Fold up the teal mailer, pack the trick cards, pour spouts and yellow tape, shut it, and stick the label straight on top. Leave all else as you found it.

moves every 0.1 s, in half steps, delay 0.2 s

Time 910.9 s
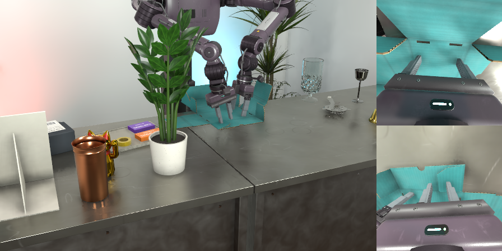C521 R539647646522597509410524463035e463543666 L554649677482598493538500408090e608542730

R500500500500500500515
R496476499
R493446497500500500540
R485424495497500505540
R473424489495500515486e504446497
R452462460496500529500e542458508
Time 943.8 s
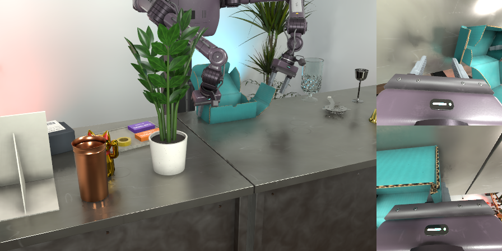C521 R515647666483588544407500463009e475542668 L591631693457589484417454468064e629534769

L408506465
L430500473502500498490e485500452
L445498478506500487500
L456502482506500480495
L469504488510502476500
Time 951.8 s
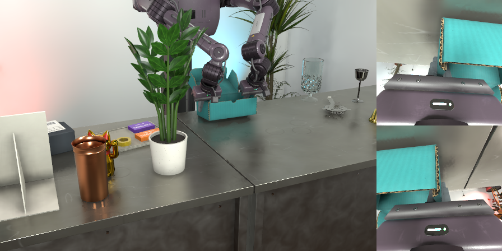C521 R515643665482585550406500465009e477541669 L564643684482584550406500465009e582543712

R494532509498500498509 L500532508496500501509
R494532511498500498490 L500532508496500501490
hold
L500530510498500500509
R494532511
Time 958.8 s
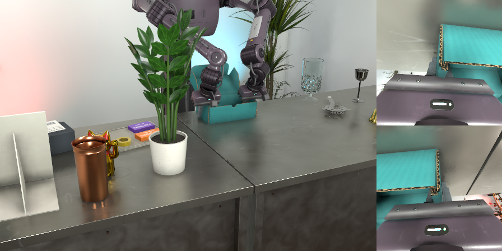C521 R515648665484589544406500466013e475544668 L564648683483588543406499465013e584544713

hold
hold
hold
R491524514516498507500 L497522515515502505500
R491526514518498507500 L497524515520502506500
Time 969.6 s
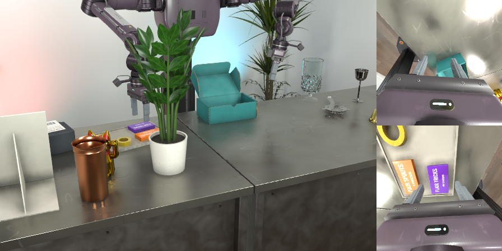C521 R455641630500600500442500581080e410534676 L592615690481598493484489402060e628527764

R498518502e513506491
Re507506495
hold
R500498502500500500494
hold
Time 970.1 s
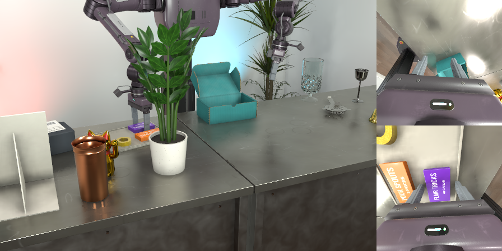C521 R454647630500600500442500581080e412535675 L592615691481598492484489402060e628528764

hold
hold
hold
R498498502500500500494
hold
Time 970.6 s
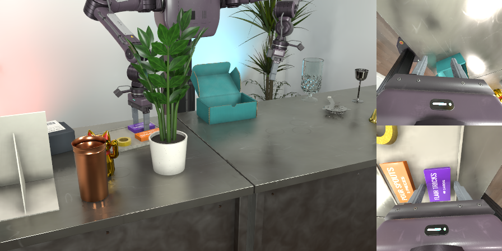C521 R455647630500600500442500581074e412535675 L592615691480598492484489402060e628528764

R500498502500500500494
hold
R500498502500500500494
hold
R499500504498500500494
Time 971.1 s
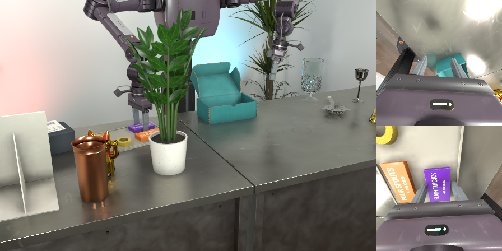C521 R455647630500600500442500581058e412535675 L592615691480598492484489402060e628528764

hold
hold
R500500502
R500500502500500500500
hold
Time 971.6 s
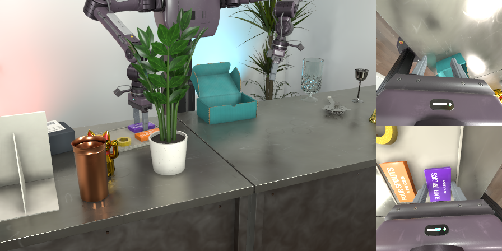C521 R455647630500600500442500581057e412535675 L592615691480598492484489402060e628528764

hold
R500460502
R503418504
R514396509500488500500
R532400518500474500500
R569422531500462500500e524464487
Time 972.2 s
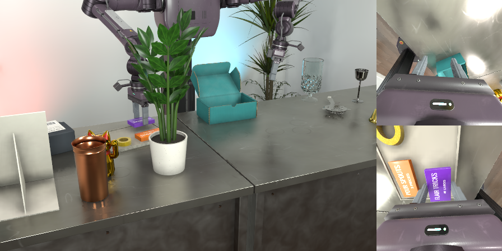C521 R455636630500600499441501581057e408530678 L592616690480598493484489402060e628528764

R603450547502452502500
R622476554500446502500
R629492558500444500500
R630498562500444500500
R630498562500444498500e607488465
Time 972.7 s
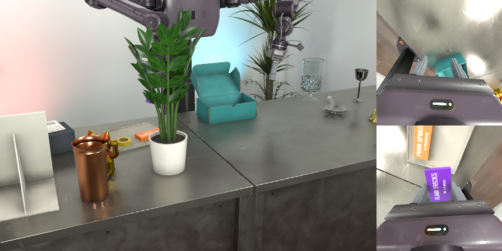C521 R480621641500600499413500549057e421524671 L592616691480598493484489402060e628528764

R630498560502444498500
R628496559502446500500
R623498558500446500500
R619498556500448498500
R612498552500456498500e612496511
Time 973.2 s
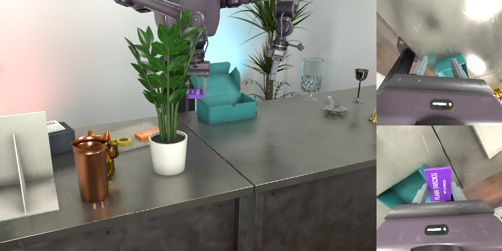C521 R516621657499600500400499497057e452522665 L592615691480598492484489402060e628528764

R603500549500464498500
R592504543500478498500
R576506536
R543504520
hold
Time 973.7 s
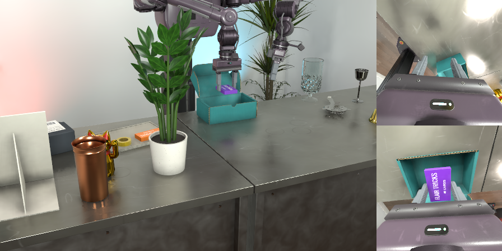C521 R545622671500600500406500465057e479523670 L592616691480598492484489402060e628528764

R494498501
hold
hold
hold
R498524502
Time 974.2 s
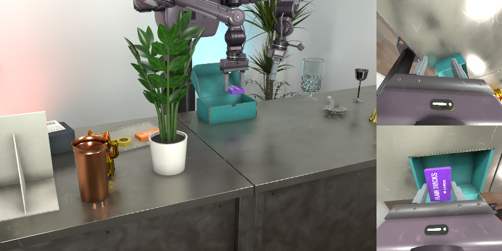C521 R549622672500600500406500465057e480524670 L592615691480598492484489402060e628528764

R498554500
R496578499
R496590499
R496582503
R496562503
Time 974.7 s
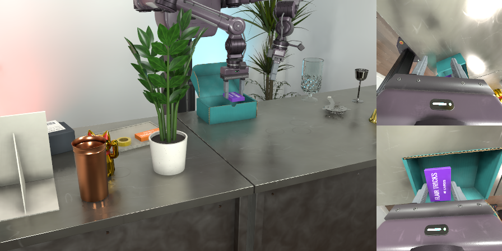C521 R549635672500600501406500465057e483533671 L592616691480598492484489402060e628528764

R496538503
R496518501500500500513
R496504501500500500500
hold
hold
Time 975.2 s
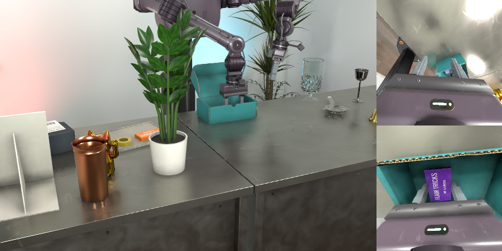C521 R549648672500600500406500465057e485540672 L592615691480598492484489402060e628528764

hold
hold
hold
hold
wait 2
R496498499
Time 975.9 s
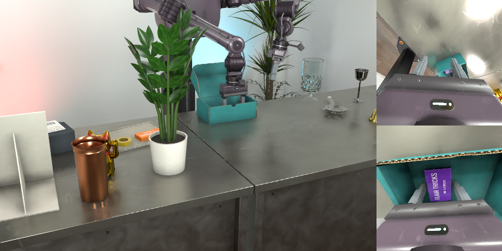C521 R549648672500600500406500465070e485540672 L592616691480598492484489402060e628528764

hold
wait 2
R496458501e499472496
R496416499500502500500e488446490
R486396492500512500500e471440487
R468396484500526500500
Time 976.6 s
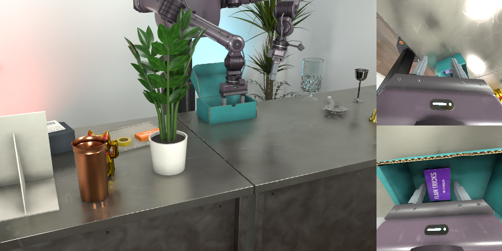C521 R549642672500600500406500465070e483533671 L592616691480598492484489402060e628528764

R437420457500538500500
R406448435500548500500
R389474422500554500500
R382492417500554500500
R378500416500554502500e404500496
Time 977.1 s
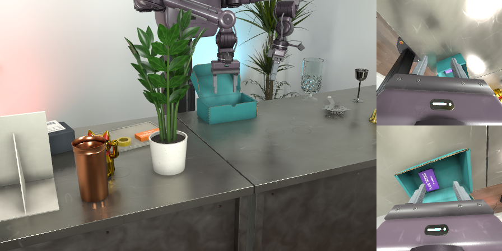C521 R533621660501600499400501498070e460524665 L592616691480598492484489402060e628528764

R378500418500556502500e417498504
R382498417500556500500
R382498415500554500500
R384498419500552500500
R387500422500552500500
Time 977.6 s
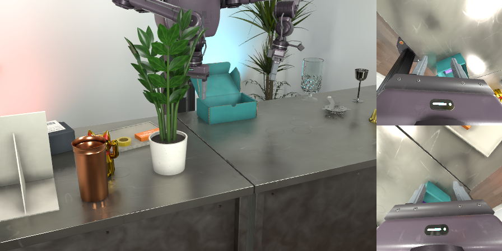C521 R500620636501600500413501549070e435525666 L592616691480598492485489402060e628528764

R396500426500546500500
R403500431500538502500e485500505
R415504441498522502500
R429504451
R458504473
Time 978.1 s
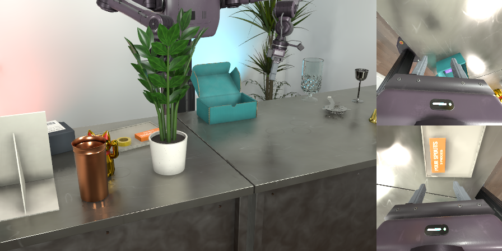C521 R471621615500600500441500581070e426527669 L592615691481598492484489402060e628528764

hold
hold
R501498504
R501502504 Le498490490
R501524504
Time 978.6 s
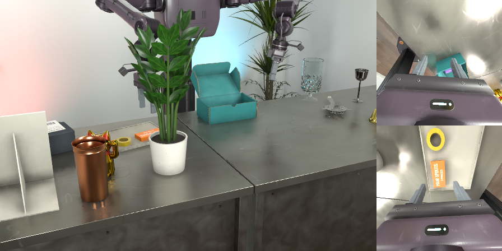C521 R464622609500600500442500581070e426527669 L592616691480598493484489402060e628528764

R501548504
R501572504
R502582502
R501576504500502500500
R501558504
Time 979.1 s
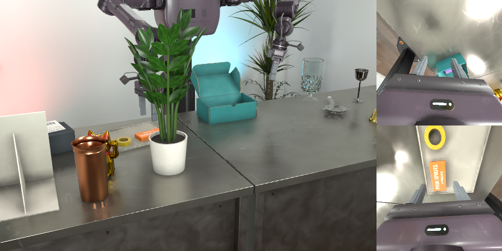C521 R465635609500600500442500581070e430534667 L592616691481598492484489402060e628526764

R500536502
R498518502
R499506504
R499500504
hold
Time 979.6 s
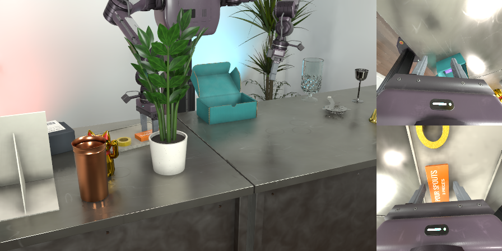C521 R465647609500600500442500582070e433540667 L592615691480598492484489402060e628526764

R498498502500500500494
hold
hold
hold
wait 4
R500498502500500500494
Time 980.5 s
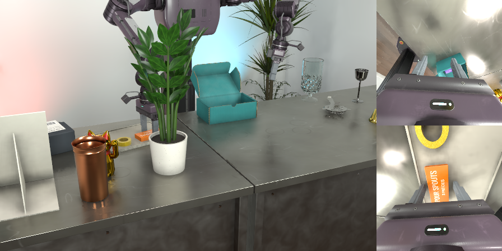C521 R465647609500600500442500582066e433540667 L592616691480598492484489402060e628526764

hold
R499498504500500500494
R499498504
R498498502498500498494
hold
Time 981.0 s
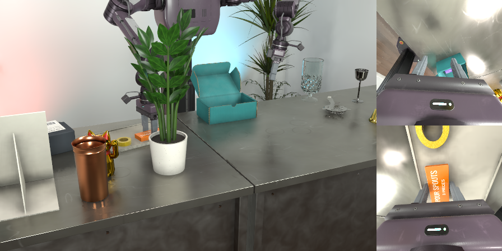C521 R465647609500600500442500582052e433540667 L592616691480598492484489402060e628526764

R498498502500500500494
hold
R501498504500500500494
hold
hold
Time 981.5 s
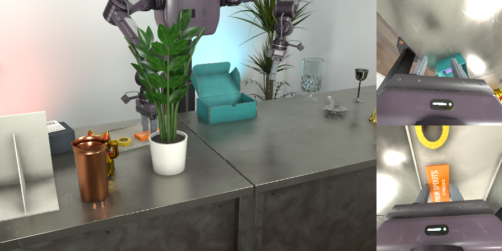C521 R465647609500600500442500582048e433539667 L592615691480598492484489402060e628526764

R498498502
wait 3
R501498504
hold
R501498504
hold
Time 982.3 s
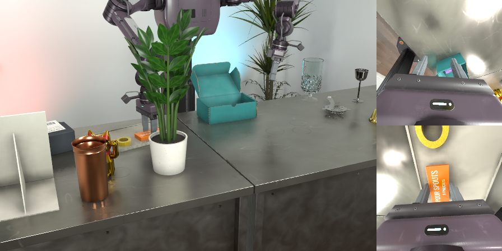C521 R465647610500600500442500582048e433539667 L592615691480598492484489402060e628526764

hold
R499458504
R501418506500496500500
R513398514500482500500
R528400527500464500500e491440504
R557422550500452500500
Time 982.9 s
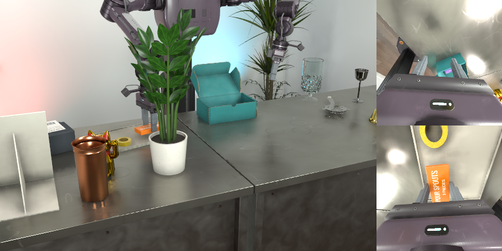C521 R465636610500600499440501580048e428532668 L592616690480598493484489402060e628526764

R585450573502444502500
R600476587502438502500
R607490591500436500500
R607498591500438500500e555490487
R607498591502438500500e569488487
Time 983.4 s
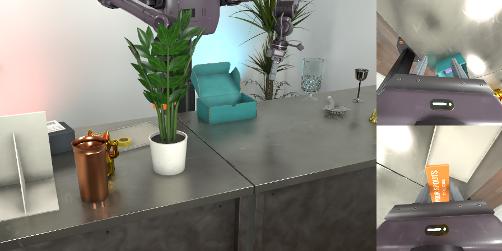C521 R486621627500600500408500540048e431523667 L592616691480598493484489402060e628526764

R603498590502440500500e573492488
R601498588500442498500e578494491
R594500584500444498500
R588500577500450500500
R578504566500472500500
